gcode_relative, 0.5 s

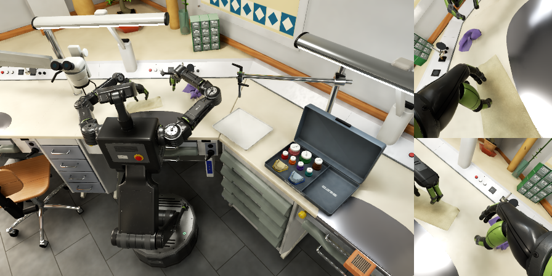R 590 -106 157, 2 22 -97, 95 30 9, 41, tips 15 19 124, 24 75 125, 7 75 125, -10 40 66, -22 39 60. L 583 135 56, 0 -1 -100, -40 92 -1, 46, tips 15 -16 124, 23 -77 125, 6 -77 125, -10 -40 66, -21 -39 60. Base. Camera -938 -536 1235, 69 10 -71, 8 -99 -6

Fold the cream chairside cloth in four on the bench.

T1 G91 G1 X0.0 Y0.0 Z0.0 A0.0 B0.0 C0.0 S41.0
T2 G91 G1 X-2.6 Y-6.3 Z-9.6 A0.0 B0.0 C-4.7 S46.2
